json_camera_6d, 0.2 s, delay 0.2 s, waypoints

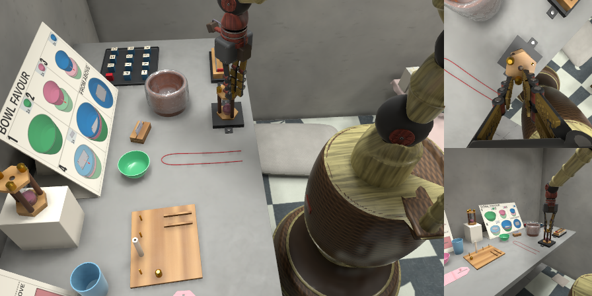R 30 -164 1008, 0 64 77, 71 -54 45, 19. Camera 801, 0 -64 -77
{"arm": {"position": [0.030, -0.164, 1.008], "rotation": [-0.704, -0.544, 0.456, 0.710, -0.544, 0.448], "gripper": 0.019}}

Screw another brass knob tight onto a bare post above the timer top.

{"arm": {"position": [0.031, -0.164, 1.008], "rotation": [-0.826, -0.431, 0.364, 0.564, -0.637, 0.525], "gripper": 0.000}}
